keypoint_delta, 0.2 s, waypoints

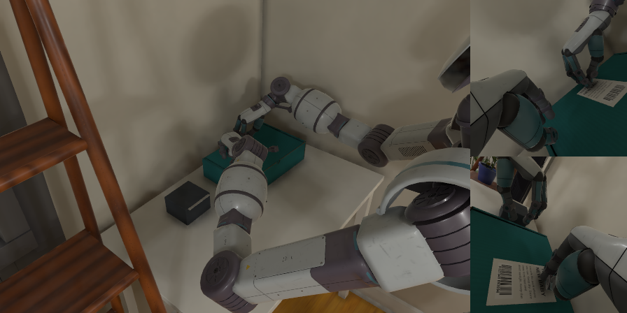R 28 890 1351, -24 97 -9, -89 -26 -36, 0, tips 18 57 150, 30 64 155, 5 64 154. L -30 864 1191, -17 92 36, 43 40 -81, 16, tips 21 -40 153, 29 -76 155, 6 -76 154. Base. Camera 999, -1 58 81, 100 1 0

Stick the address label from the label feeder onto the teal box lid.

R500502500500500500500500500t505513495i499485494m501493497 L484506497502503497498499504t500500500i500500500m500500500
